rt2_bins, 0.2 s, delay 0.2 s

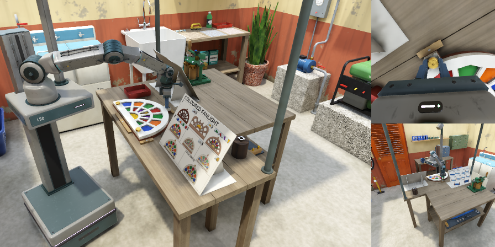R 317 617 51, 0 -1 -100, 77 -64 1, 26. Base. Camera 1472 -388 870, -59 61 -53, 70 71 3

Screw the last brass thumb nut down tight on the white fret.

0 128 128 128 128 128 128 162 128 128 128
